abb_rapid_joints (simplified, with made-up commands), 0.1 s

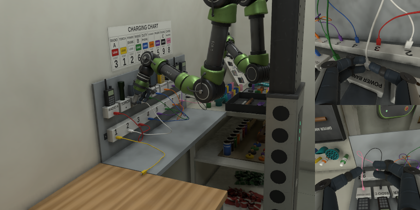R joints 35 -14 139 -25 -90 -128, 334 -435 281, 23 0 -97, 1 100 0, 21, tips 0 -19 130, 12 19 130, -12 18 130. L joints -16 5 108 -24 -96 -81, 549 96 216, 31 -37 -88, 19 93 -32, 5, tips 0 11 127, 12 -11 131, -12 -11 131. Torso joints 816. Base. Camera -310 1416 646, 48 -83 -27, -87 -49 -6
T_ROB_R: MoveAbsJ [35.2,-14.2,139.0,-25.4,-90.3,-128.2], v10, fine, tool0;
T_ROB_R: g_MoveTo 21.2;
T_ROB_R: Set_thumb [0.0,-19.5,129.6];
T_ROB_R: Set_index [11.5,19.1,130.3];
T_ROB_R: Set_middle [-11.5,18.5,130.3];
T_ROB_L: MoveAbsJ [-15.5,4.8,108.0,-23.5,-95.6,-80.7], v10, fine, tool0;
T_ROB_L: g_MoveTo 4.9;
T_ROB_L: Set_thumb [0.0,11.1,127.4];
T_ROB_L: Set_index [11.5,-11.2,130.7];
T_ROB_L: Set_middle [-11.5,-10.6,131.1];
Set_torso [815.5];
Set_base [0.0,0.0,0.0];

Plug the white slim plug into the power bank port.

T_ROB_R: MoveAbsJ [35.1,-14.0,138.8,-25.5,-90.3,-128.1], v10, fine, tool0;
T_ROB_R: g_MoveTo 21.1;
T_ROB_R: Set_thumb [0.0,-19.4,129.7];
T_ROB_R: Set_index [11.5,19.0,130.2];
T_ROB_R: Set_middle [-11.5,18.4,130.4];
T_ROB_L: MoveAbsJ [-16.5,5.6,107.1,-25.8,-95.6,-80.5], v100, fine, tool0;
T_ROB_L: g_MoveTo 0.0;
T_ROB_L: Set_thumb [0.0,0.6,121.0];
T_ROB_L: Set_index [11.5,-0.2,124.8];
T_ROB_L: Set_middle [-11.5,-0.1,124.6];
Set_base [0.1,0.0,0.0];
